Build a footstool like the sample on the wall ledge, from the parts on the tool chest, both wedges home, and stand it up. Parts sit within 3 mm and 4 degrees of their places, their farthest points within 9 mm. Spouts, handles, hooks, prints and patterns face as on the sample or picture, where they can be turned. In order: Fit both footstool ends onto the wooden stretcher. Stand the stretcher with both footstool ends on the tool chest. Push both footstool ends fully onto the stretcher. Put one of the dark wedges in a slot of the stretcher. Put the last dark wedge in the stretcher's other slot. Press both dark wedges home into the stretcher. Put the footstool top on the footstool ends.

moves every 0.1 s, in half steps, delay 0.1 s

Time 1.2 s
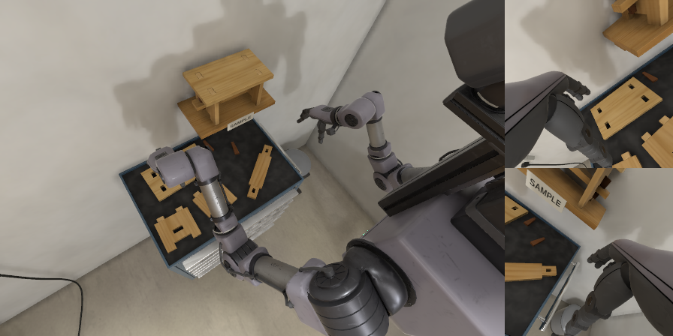C562 R580687391500600500442500582096t515488623i526605624m505606625r484606622l460602603e651690346 L459684339500600500558500419096t515512623i526395624m505394625r484394622l460398603e516685273

hold
R497500499499500503500
R488496495499500510500
R470488487496500521500
R450476478493498536500
R434462464487498554500
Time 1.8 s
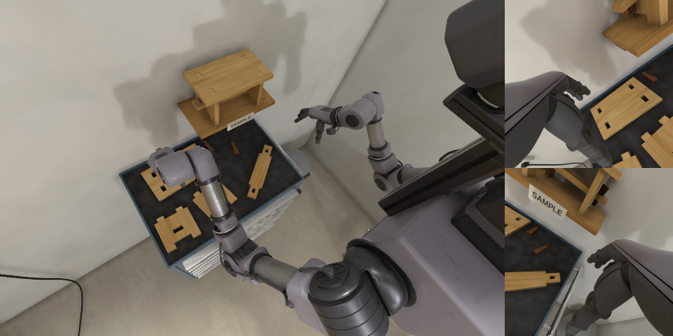C562 R577686390493600499442497582096t515488623i526605624m505606625r484606622l460602603e651691345 L459684339500600500558500419096t515512623i526395624m505394625r484394622l460398603e516685273

R425444453478500567500
R422422443468500578500
R426398438456500589500
R444376438442500597500
R466358444430500599500
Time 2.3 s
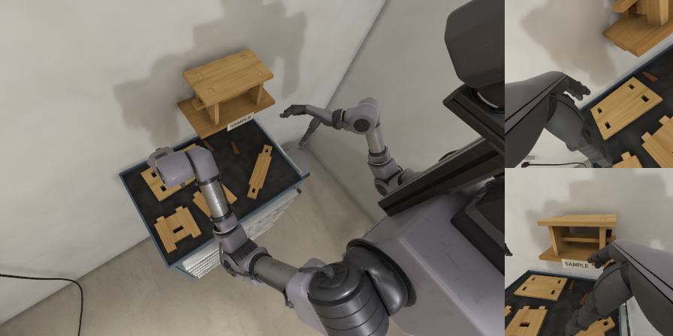C562 R554665374431568474450482585096t515488623i526605624m505606625r484606622l460602603e652692341 L459684339500600500558500419096t515512623i526395624m505394625r484394622l460398603e516685273

R493350460422498597500
R519348480415496597500
R545360502413494591500
R558382522417494581500
R565404534424492573500
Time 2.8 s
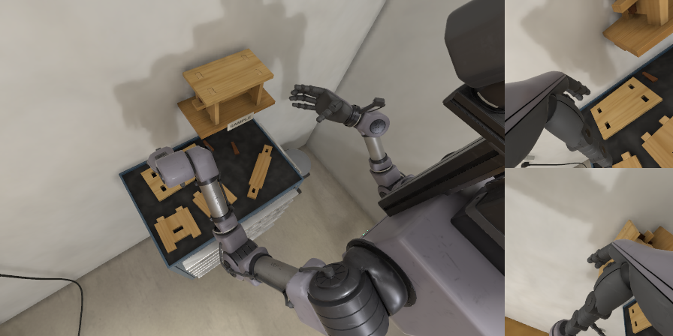C562 R557624368415470457453508588096t515488623i526605624m505606625r484606622l460602603e655694334 L459684339500600500558500419096t515512623i526395624m505394625r484394622l460398603e516685273

R564430540434492563500
R557452539445494549500
R541472532462496535500
R523486519480498521500
R508496507492498509500
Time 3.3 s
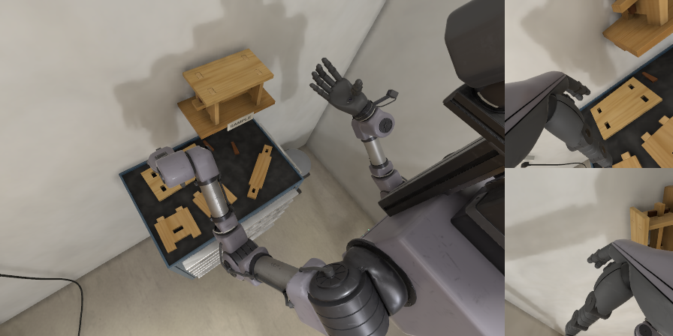C562 R571608378441422480441525576096t515488623i526605624m505606625r484606622l460602603e657695330 L459684339500600500558500419096t515512623i526395624m505394625r484394622l460398603e516685273

R503498501
hold
hold
hold
R504498507493500504500
R513494527482498513500
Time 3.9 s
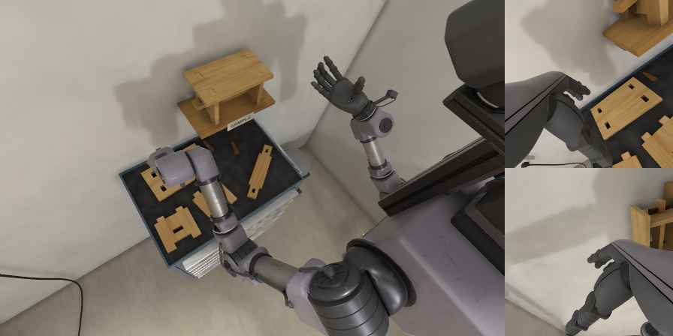C562 R572607378443420481440526576096t515488623i526605624m505606625r484606622l460602603e656695329 L459684339500600500558500419096t515512623i526395624m505394625r484394622l460398603e516685273

R527492551466496526500
R543496579451492539500
R557508608435492551500
R571528637418492562500
R578558654408492573500
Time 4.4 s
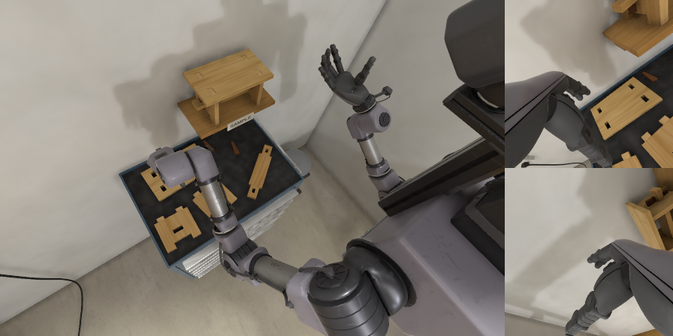C562 R581606396466406510428533561096t515488623i526605624m505606625r484606622l460602603e655695331 L459684339500600500558500419096t515512623i526395624m505394625r484394622l460398603e516685273

R583598667397494582500e483500507
R580642666389498588500
R574678651387504589500
R564708625386510587500
R548720588391514583500
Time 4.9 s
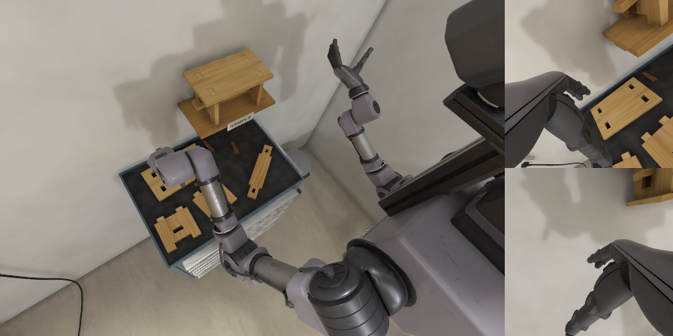C562 R603635440522449583407514534096t515488623i526605624m505606625r484606622l460602603e653694334 L459684339500600500558500419096t515512623i526395624m505394625r484394622l460398603e516685273

R530718552396520575500
R516698521406522565500
R504666495419522553500
R502632483433520540500
R498598480450516529500
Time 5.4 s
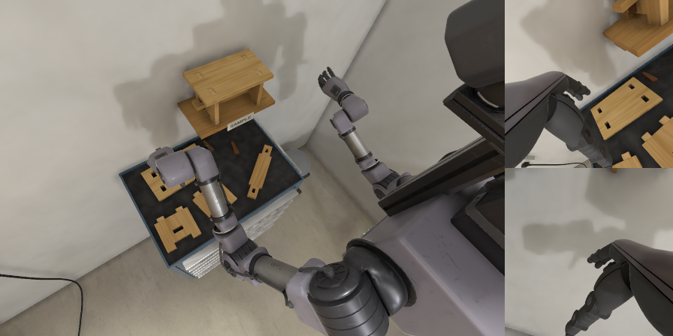C562 R611691452538547579413490548096t515488623i526605624m505606625r484606622l460602603e650694336 L459684339500600500558500419096t515512623i526395624m505394625r484394622l460398603e516685273

R498558485469510518500
R500526491484506509500
hold
hold
hold
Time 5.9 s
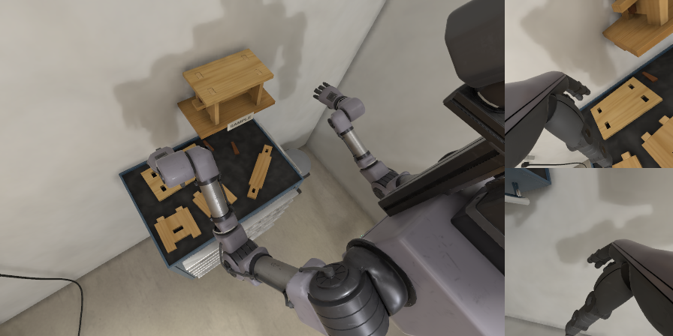C562 R611706448536571560419492558096t515488623i526605624m505606625r484606622l460602603e649694338 L459684339500600500558500419096t515512623i526395624m505394625r484394622l460398603e516685273

hold
B499501500
B492506500
B481514500
B469523500
B459530500
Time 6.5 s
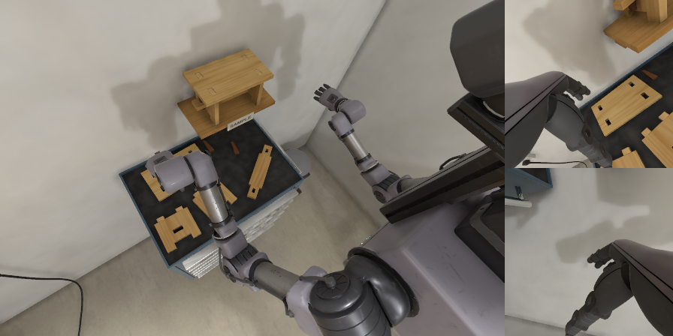C562 R611705442536571560419492558096t515488623i526605624m505606625r484606622l460602603e649694334 L459684333500600500558500419096t515512623i526395624m505394625r484394622l460398603e516685269

B453534500
B450537500
B451536500
B454534500
B461529500
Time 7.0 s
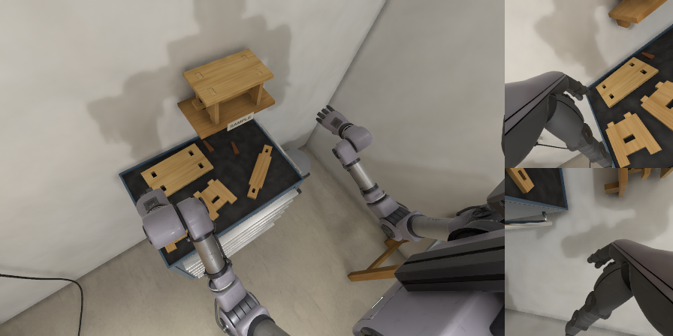C562 R610706411536571560419492558096t515488623i526605624m505606625r484606622l460602603e649694304 L458684302500600500558500419096t515512623i526395624m505394625r484394622l460398603e516685239

B471522500
B482514500
B493505500
hold
hold
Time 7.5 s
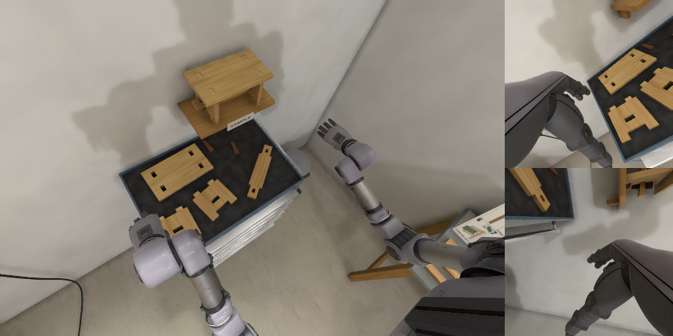C562 R610706397536571560419492558096t515488623i526605624m505606625r484606622l460602603e648694287 L458684288500600500558500419096t515512623i526395624m505394625r484394622l460398603e515685222

hold
R499502498
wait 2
R500502500
R500508500e500508500 L500508500e500508500
R500520500e500520500 L500520500e500520500
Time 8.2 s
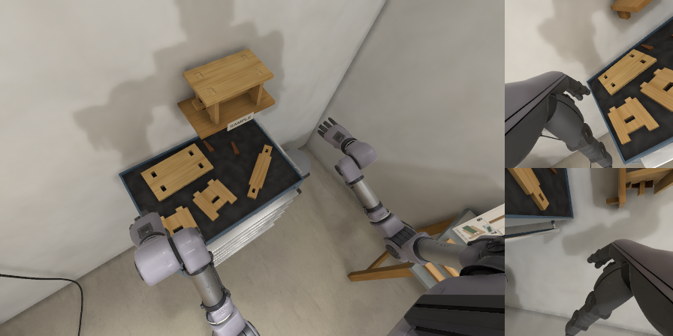C562 R610706398536571560419492558096t515488623i526605624m505606625r484606622l460602603e648694287 L458684289500600500558500419096t515512623i526395624m505394625r484394622l460398603e515685222

R500534500e500534500 L500536500e500536500
R500546500e499542498 L500546500e502544499
R500556500e500546496 L500556500e504548495
R502552499e501544497 L500552500e502546496
R500544500e500542500 L500544500e502544499
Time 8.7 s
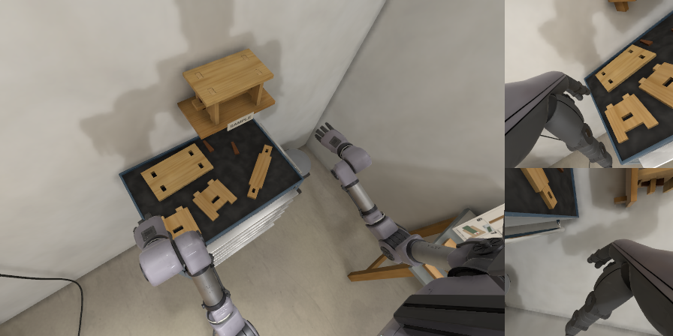C562 R610716398536571560419492558096t515488623i526605624m505606625r484606622l460602603e648702287 L458694289500600500558500419096t515512623i526395624m505394625r484394622l460398603e516694222

R500540500e500542500 L500540500e500542500
R500540500e500542500 L500540500e500542500
R500542500e500544500 L500542500e500544500
R500542500e500542500 L500544500e500542500
R500542500e500542500 L500542500e500542500
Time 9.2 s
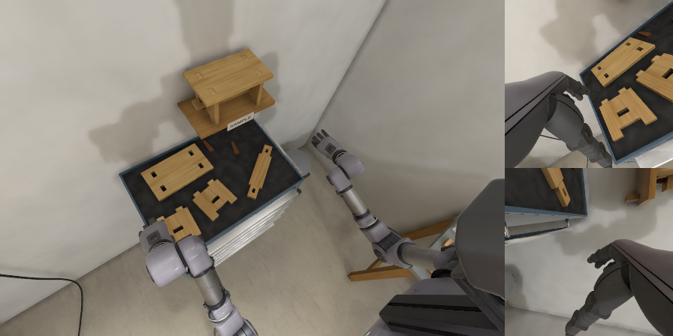C562 R610727397536571560419492558096t515488623i526605624m505606625r484606622l460602603e648713287 L458706289500600500558500419096t515512623i526395624m505394625r484394622l460398603e516705222

R500540500e500542500 L502540499e500542500
R500542500e500542500 L500540500e500542500
R500542500e500542500 L500542500e500542500
R500536500e499542503 L500534500e497540502
R500522500e500534504 L500522500e494532506
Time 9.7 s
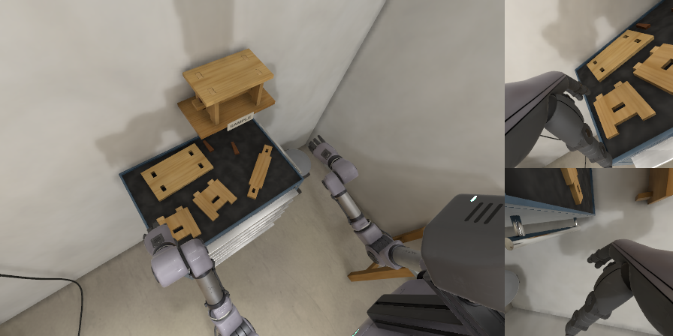C562 R610738397536571560419492558096t515488623i526605624m505606625r484606622l460602603e648724287 L458717289500600500558500419096t515512623i526395624m505394625r484394622l460398603e516717222

hold
hold
hold
hold
hold
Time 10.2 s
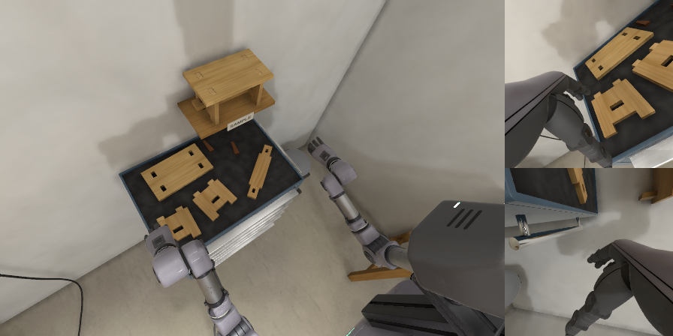C562 R610741397536571560419492558096t515488623i526605624m505606625r484606622l460602603e648729287 L458720289500600500558500419096t515512623i526395624m505394625r484394622l460398603e515720222

R483500498495498503500
R461500497489496504500
R433498495482492508500
R412496490474490510500
R404494488470488512500
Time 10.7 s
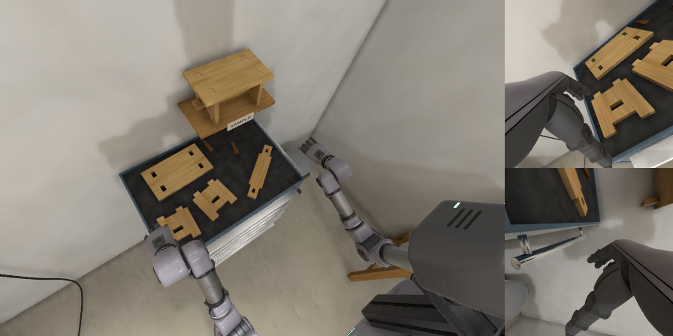C562 R600741396530578554417494555096t515488623i526605624m505606625r484606622l460602603e642728289 L458720289500600500558500419096t515512623i526395624m505394625r484394622l460398603e515721222

R402492489470486512500
R403492486469486511500
R403492486467486512500
R397490485467484514500
R398490482467484514500
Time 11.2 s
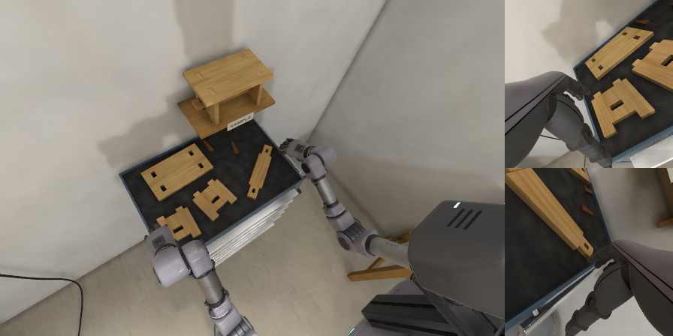C562 R573740392516593532411500545096t515488623i526605624m505606625r484606622l460602603e621722298 L458720289500600500558500419096t515512623i526395624m505394625r484394622l460398603e515721222

R399490479468484513500
R403490479470486512500
R410492480472486511500
R422498480474488510500
R448514486482492508500
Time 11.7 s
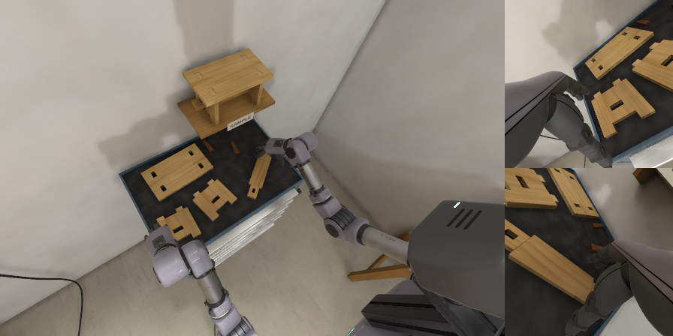C562 R547738385504600507405501532096t515488623i526605624m505606625r484606622l460602603e605710307 L458720289500600500558500419096t515512623i526395624m505394625r484394622l460398603e515721222

R473528492491496505500
R491532496498498504500
R497526499
R500514500
hold
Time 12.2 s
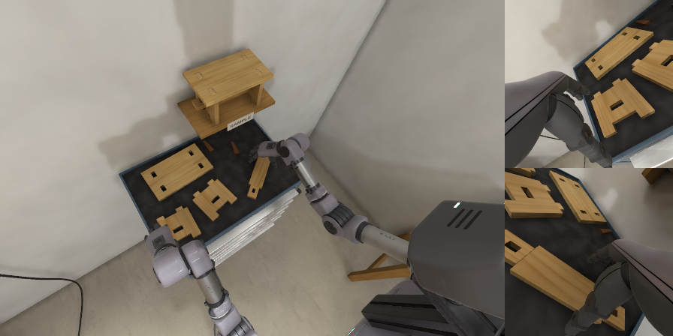C562 R542744383500600500404500529096t515488623i526605624m505606625r484606622l460602603e603707309 L458720289500600500558500419096t515512623i526395624m505394625r484394622l460398603e515721222

hold
Rt500502501i500499501m500498500r500498500l500499501
R500502500t500505501i500495501m500495500r500495500l501497502
R500506500t500504501m500495500
R500508500t500504501i500497500m500495500r500495500l501497501
R501510502t500506500i500501499m500495500r500495500l501496502
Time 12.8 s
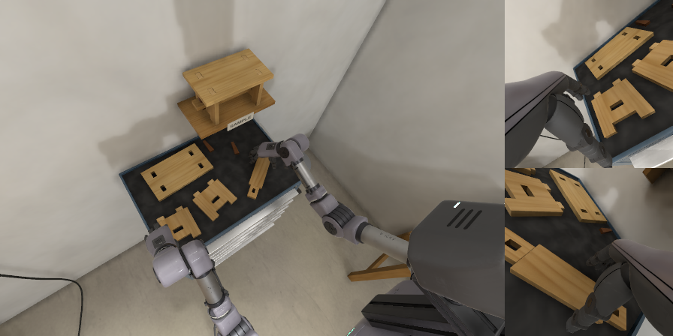C562 R542745383500600500404500529092t515492624i525597627m505601625r484601622l461599605e603707308 L458720289500600500558500419096t515512623i526395624m505394625r484394622l460398603e515721222

R501510502i500503498m500495500r500495500l501495502
R500512500t500504500m500495500r500495500l501495502
R500512500t500505500m500495500r500495500l501497501
R500512500t500505500m500495500r500495500l500498501
R501512502t500505500i501509498m500495500r500495500l501496501
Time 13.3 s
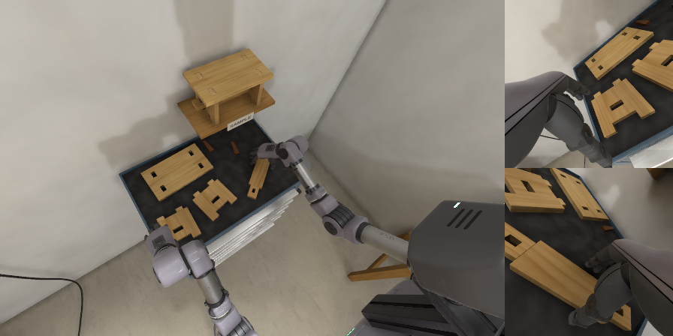C562 R542748383500600500404500529078t515501625i525595627m505593625r485593622l463591608e603707308 L458720289500600500558500419096t515512623i526395624m505394625r484394622l460398603e515721222

R500512500t499505500m500495500r500495500l502493501
R500510500t499505500m500495500r500495500l501493501
R500508500t500504500m500495500r500495500l501495500
Rt500504500m500495500r500495500l501495500
R500502500t500504500m500495500r500495500l501496500
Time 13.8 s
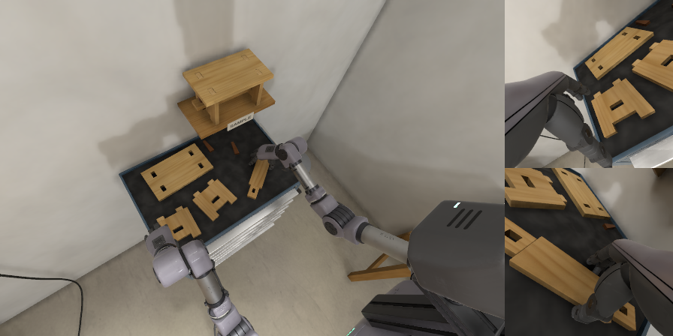C562 R542750383500600500404500529071t515508624i526602626m505585625r486585622l465582609e603708308 L458720289500600500558500419096t515512623i526395624m505394625r484394622l460398603e515721222

Rt500504500m500495500r500495500l501496500
Rt500509500i500497501m500498500r500505500l499506500
Rt502530495i499486503m500493499l498510500
Rt504548486i498475503m500488497
Rt503538489i499482502m500487497r500501500l500502500
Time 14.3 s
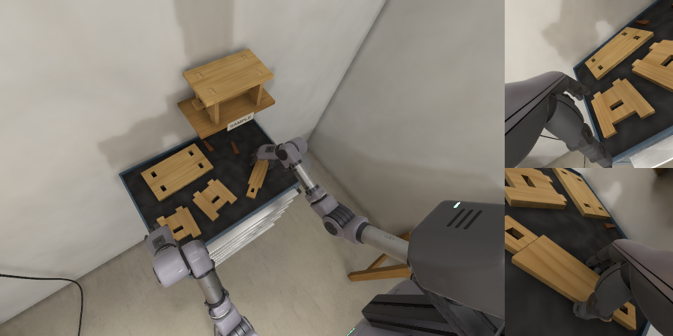C562 R542750383500600500404500529059t516516624i525593628m505587626r486588622l463588609e603708308 L458720289500600500558500419096t515512623i526395624m505394625r484394622l460398603e515721222

Rt500507499i500502500m500491499r500497500l501496501
Rt499492500i501509498m500495500l500498500
Rt499492500i501509498m500496500
Rt499494500r500499500l500500499
Rm500499500r500501500l500500501
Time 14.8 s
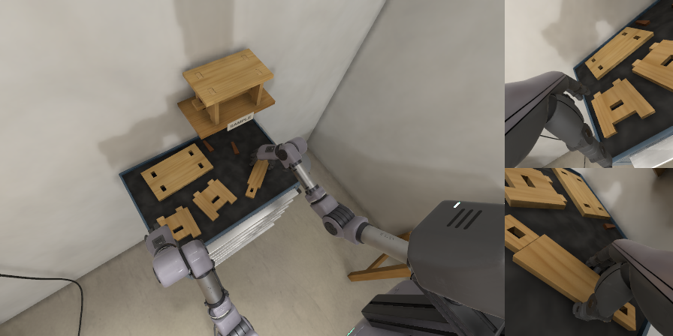C562 R542750383500600500404500529066t515511624i525598627m505587626r486587622l464586609e603708308 L458720289500600500558500419096t515512623i526395624m505394625r484394622l460398603e515721222

Rt500496500i500502499m500502500r500503500l500502500
Rt500491500i500503499m500509500r499508500l499507498
Rt500486501i500504499m500514500r499511500l498510496
Rt500488500i501506498m500510499l498508497
Rl499505498
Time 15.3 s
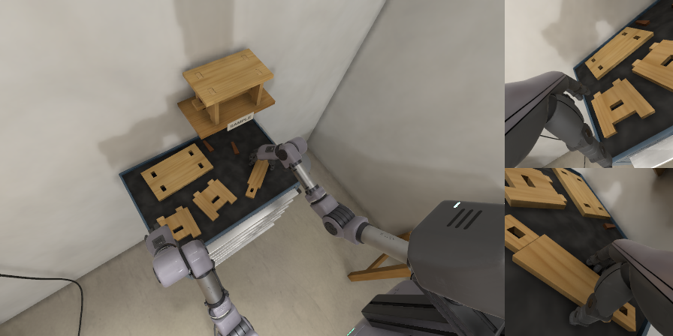C562 R542750383500600500404500529087t514498625i526602626m505598626r485597622l462594607e603708308 L458720289500600500558500419096t515512623i526395624m505394625r484394622l460398603e515721222

Ri500503499m500501500l500501500
Rl500501500
hold
Rm500499500
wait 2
Rt500504500i500497501m500497500r500497500l501497501
Rt501505500i500495501m500495500r500495500l501495502
Rt500505500m500495500l501495502
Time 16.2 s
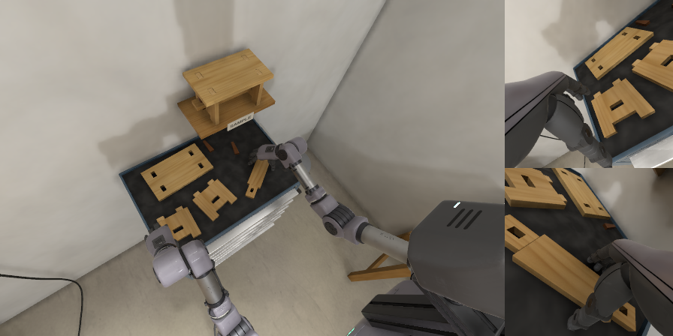C562 R542750383500600500404500529091t515495624i526605625m505598625r485598622l462595607e603708308 L458720289500600500558500419096t515512623i526395624m505394625r484394622l460398603e515721222

Rt500505500i500495500m500495500r500495500l501496501
Rt500505500i500495500m500495500r500495500l501496501
Rt500505500i500495500m500495500r500495500l501496500
Rt500505500i500495500m500495500r500495500l500499499
Rt500505500i500495500m500495500r500495500l500501499
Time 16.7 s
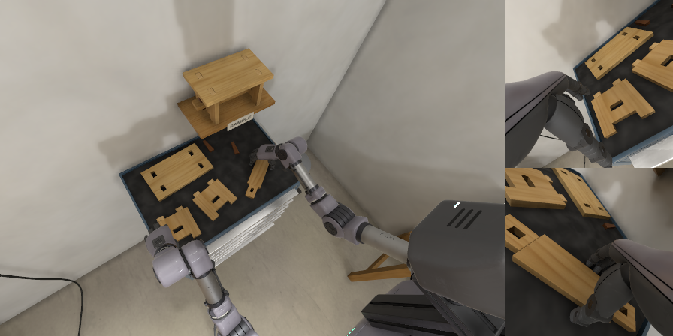C562 R542750383500600500404500529074t515504624i525596625m505590625r485590622l465582611e603708308 L458720289500600500558500419096t515512623i526395624m505394625r484394622l460398603e515721222

Rt500504500i500495500m500495500r500495500l499503498
Rt500504500i500495500m500495500r500495500l499503498
Rt500504500i500495500m500501500r500495500l499504498
Rt500504500i500495500m500502500r500495500l499506498
Rt500499500i500495500r500499500l498508498
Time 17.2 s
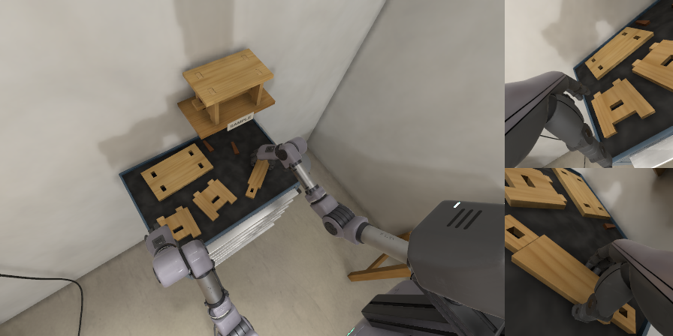C562 R542750383500600500404500529062t515509624i524588625m505584625r486583622l465580611e603708308 L458720289500600500558500419096t515512623i526395624m505394625r484394622l460398603e515721222

Ri500495500r500501500
Rt500501500i500499500m500499500r500499500
Rt501523497i499491499m500494499r500497500l500501500
Rt503543490i499481498m500488498r500495499l500499500
Rt505553481i498472495m500486497r501492499l500498501
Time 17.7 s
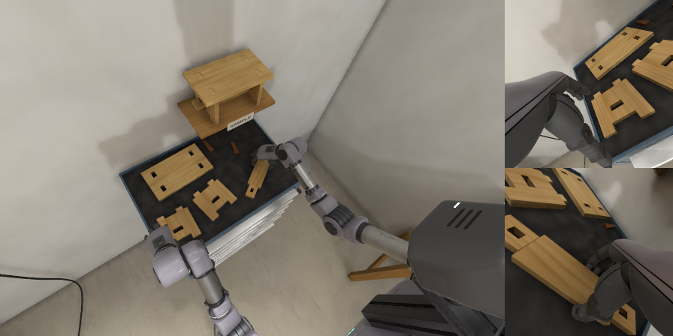C562 R542750383500600500404500529059t515510624i524584625m505584625r486582622l463588610e603708308 L458720289500600500558500419096t515512623i526395624m505394625r484394622l460398603e515721222

R500500500
Rt506552480i497468493m500483497l500498500
Rl500499500
Rl500499500
hold
R500494500 Lt500497501i500503501m500503500r500504500l501502501
R500480500 Lt500494502m500502500
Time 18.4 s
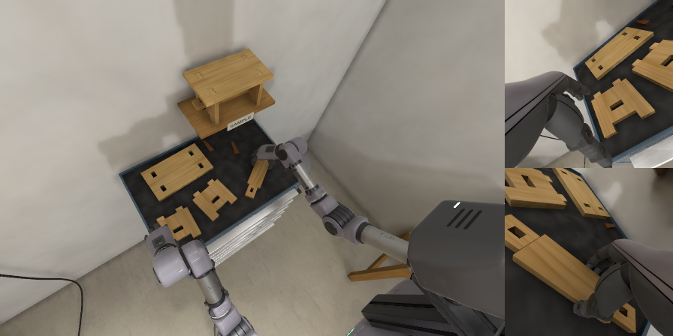C562 R542750383500600500404500529055t515514625i524584625m505584625r486583622l464584610e603708308 L458720289500600500558500419096t515512623i526395624m505394625r484394622l460398603e515721222

R496468498498498501500 L501500502502502499500t500479504i499510503m500506501
R492462493498494504500 L503498505504504500500t500499500i500501500m500502500
R484466488496490509500 L508496509509508500500
R476476482494484513500 L515494519517516497500
R471486477491478517500 L521492525523522496500t500504499
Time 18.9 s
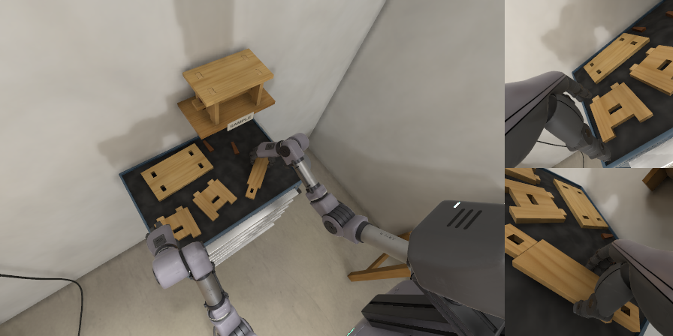C562 R539743381496600498403496524055t515513625i524584625m505584625r486583622l464584610e603707309 L459719290501600505554503416091t515506625i525402627m505398625r484398622l461400604e515721221

R468488472490474519500 L526486529527528494500
R470490471490476519500 L528484530527528494500
R471488468490476522500 L530484529528528493500
R472488467490476522500 L532484528528528493500
R477490467490478522500 L531484526528526493500
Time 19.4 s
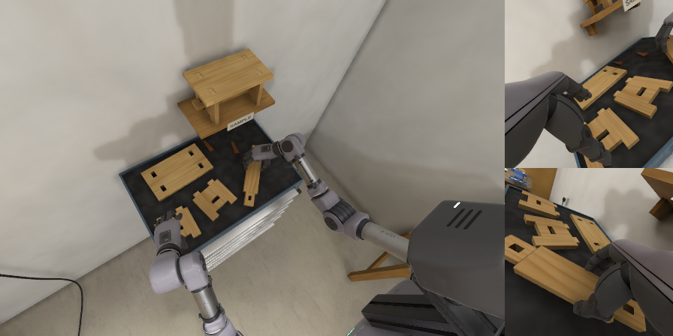C562 R531740373480597487402481503055t515513625i524584625m505584625r486583622l464584610e603705311 L467715299509596527533522408094t515508624i525402627m505398625r484398622l461400604e512721213

R477490467491480521500 L530486524528526493500
R481490467490480519500 L527486524527526494500
R482490464490480522500 L527486524528526493500
R483488466489480525500 L528484525530526492500
R487488466489480525500 L529484523530524492500
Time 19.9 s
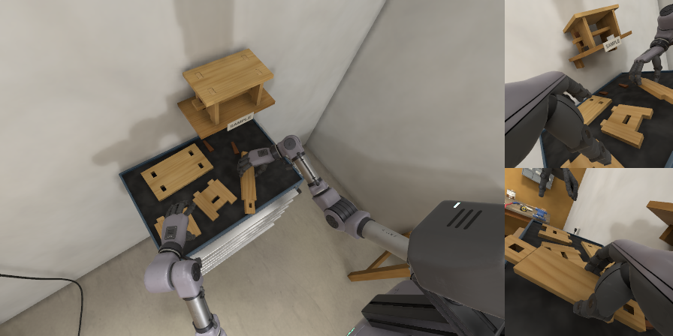C562 R525737363466590474408462488055t515513625i524584625m505584625r486583622l464584610e604704313 L475711306522586546513544411094t515508624i525402627m505398625r484398622l461400604e508720206

R489484465490482527500 L532482523531524494500
R491482468490484527500 L533484522530524492500
R492482470490484527500 L534484520530524492500
R491478473491486528500 L531484519528522493500
R493476476491488528500 L533484518528520493500
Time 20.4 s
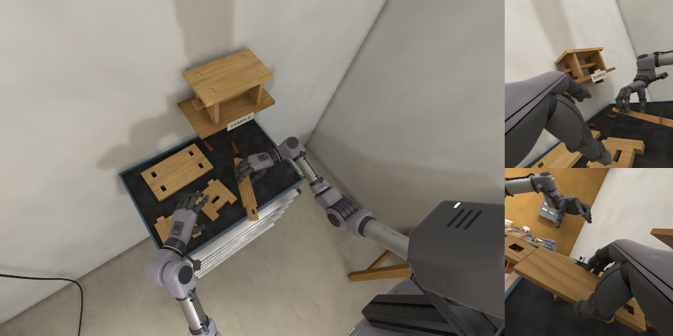C562 R521732354451577460423440478055t515513625i524584625m505584625r486583622l464584610e606704314 L484706313539570560498566425094t515508624i525402627m505398625r484398622l461400604e506719204

R496472477491488528500 L537484516530522492500
R495466480490490531500 L538482515530522492500
R493460479491490533500 L538480515532522491500
R494456481492492534500 L539482512533522493500
R495450482491494537500 L538484511533522493500
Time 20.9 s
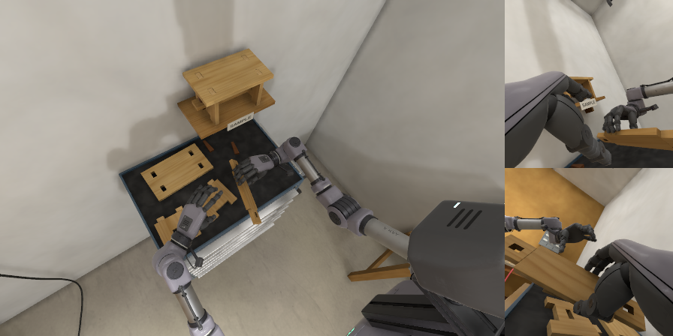C562 R520724348438560450443421477055t515513625i524584625m505584625r486583622l464584610e607704316 L493701317553551567491583445094t515508624i525402627m505398625r484398622l461400604e507719207

R495448487492494534500 L535484510530520492500
R496448489492496534500 L534484511530518492500
R495444491492496534500 L533484509530518492500
R498440492493498536500 L534484508530518492500
R500434496494500538500 L534484508530518492500
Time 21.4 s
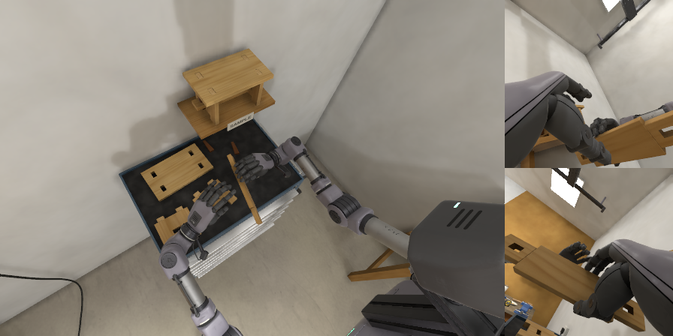C562 R518707344424531443475405482055t515513625i524584625m505583625r486583622l464584610e607703317 L504695319569525568489596475094t515508624i525402627m505398625r484398622l461400604e509719216

R502432496492500539500 L536484507532520491500
R503434498491500537500 L535484505532520491500
R502446499494500531500 L530486504528516493500
R500464500496500521500 L523490503520512495500
R500482500497500511500 L513494502511508499500
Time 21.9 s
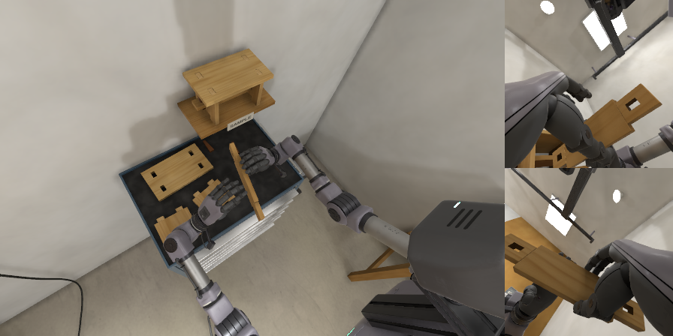C562 R518690344418503442505401487055t515513625i524584625m505583625r486583622l464584610e606701318 L514691321580502560494600504094t515508624i525402627m505398625r484398622l461400604e513718227

R500494500
L500500500500500500500
hold
hold
L500500504500506500500t500495501i500497499m500503500r500503500
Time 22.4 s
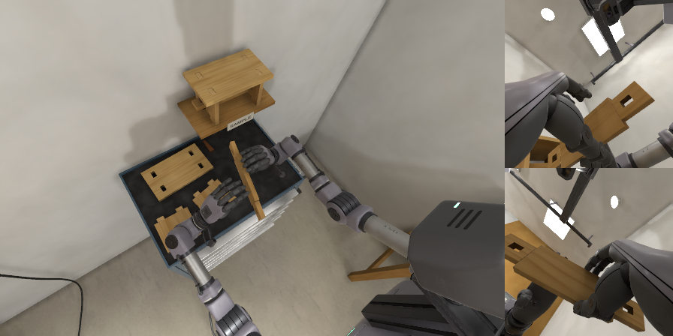C562 R518689344418500442508401488055t515513625i524584625m505583625r486583622l464584610e605700318 L515690321582500558495600507094t515508624i525402627m505398625r484398622l461400604e513717229

L500500509500514500500t500493501i500499499m500505500r500505500l500501501
L501500518501522502500t500494500i500499499m500505500r500505500
L503500521501528502500i500498499m500505500r500505500
L512500521501524502500t500497500i500496498m500505500r500505500l500502501
Rt507552479 L519500517499516503500t500495500m500505500r500505500l501503501
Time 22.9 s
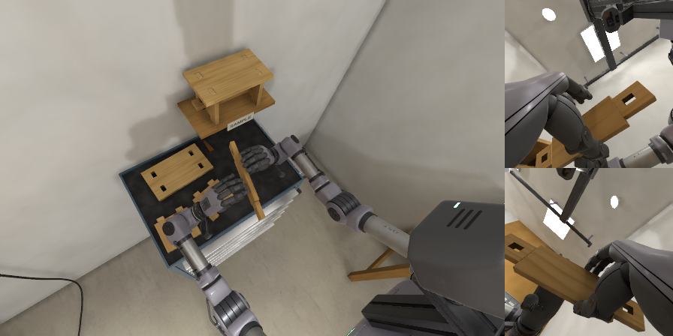C562 R518689344418500442508401488055t515513625i524584625m505583625r486583622l464584610e605700318 L515690324590500543496600509081t515501624i525405627m505405625r485404622l461401605e511710238

L523500512t500495500i501491498m500505500r500505500l501503501
L519500510t500496500m500505500r500505500
L513500506t500496500m500505500r500505500l500501501
L506500503500500500500t500496500m500505500r500505500l501503502
Lt500496500m500505500r500505500l501507503
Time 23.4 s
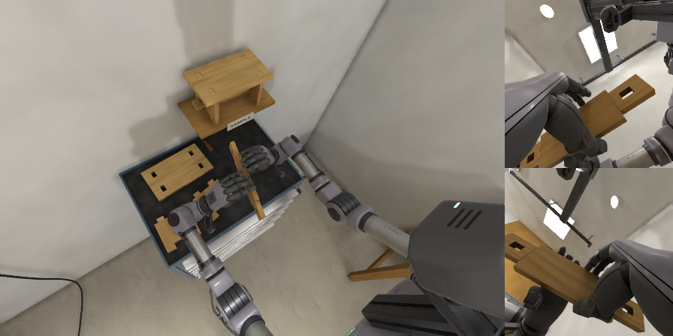C562 R518689344418500442508401488055t516513625i524584625m505583625r486583622l464584610e605700318 L520690326592501539495599509074t515494625i525399626m505413625r486413622l462404606e513707244

Lt500496500m500505500r500505500l500501501
L500500500t500496500m500505500r500505500l500502501
Lm500499500r500500501l501503501
Lt500491500i500503501m500502500r500495500
Lt501471495i499514503m500508498
Lt504454486i498525503m500515496
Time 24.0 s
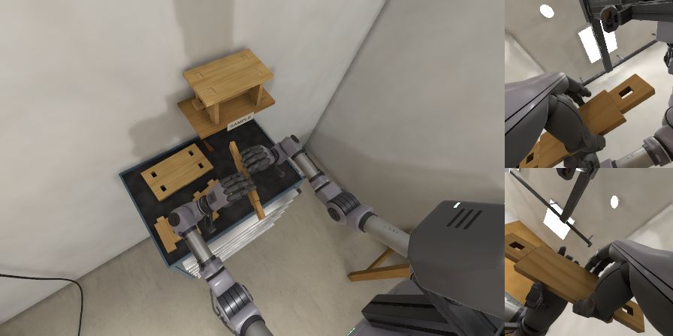C562 R518689344418500442508401488055t516513625i524584625m505583625r486583622l464584610e605700318 L520690326592501539495599509065t515488625i525401626m505415626r486414622l463412609e513708244

Lt504453484i498525502m500519496r500503500
Lt504454482i499520499m500527494r501509500
Li499521498m500528494l501504500
Lt504453481i499520498r501509499
Li499518499m500526494
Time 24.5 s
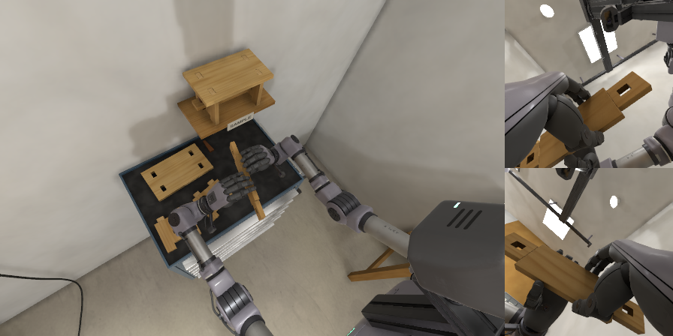C562 R518689344418500442508401489055t517514625i524584625m505583625r486582622l464584610e605700318 L520690326592501539495600508055t516484624i524413628m505414625r486414622l464415610e513708244

Rt503552479
L501498502
hold
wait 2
Rt501528494i499484499m500492499r500496500 L498498501
R503500501t501500500i500499500m500499500r500499500 L498500501501500502500
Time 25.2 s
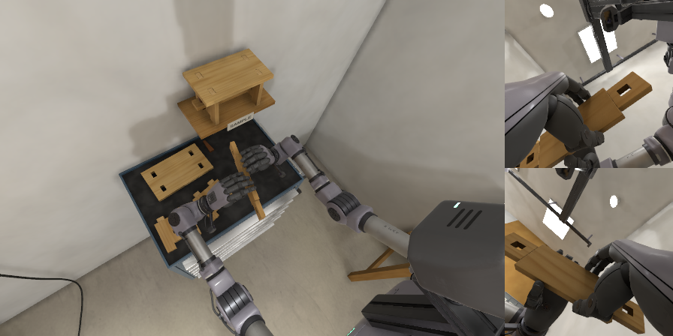C562 R518689344418500442508401489055t517514625i524584625m505583625r486582622l464584610e605700318 L520690327592502539495599508055t516484625i524413628m505414625r486414622l464416609e513708244

Rt500499500i500501500m500501500r500501500l500501500
hold
Rt500501500i500501500m500501500r500501500l500502500
R500500500t500500499m500501500r500502500
R505500504t500497499i500504500m500505500r500505500l499504499
R514500508t499492500i501508500m500508500r499508500l498507497
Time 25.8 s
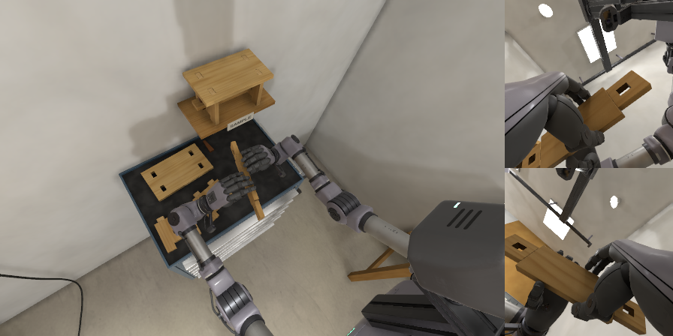C562 R518689344418500442508401488061t517510624i524587625m505586626r486585622l464587610e606700318 L520690327592502539494599509055t516484625i524413628m505414625r486414622l464416609e512707244

R526500517t499490500i501510500m500510500r499510500l498509497
R537504525498500497500t499491500i501510500m500510500r499510500l498508497 L499500498501498502500
R535508521497500490500t499492500m500510500r499510500l498507497 L493502499502492508500
R527514512494500485500t499491500i501507499m500510500r499510500l498508496 L486506499502484515500
R519516505493500483500t500493500 L481510499505480520500
